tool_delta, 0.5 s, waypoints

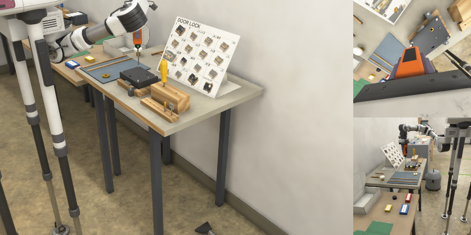R -189 580 1746, -1 100 0, 15 0 -99, 42. Base. Camera 1691, 0 51 86, 100 0 0

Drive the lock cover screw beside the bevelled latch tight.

R500501517500500500490 B500500500
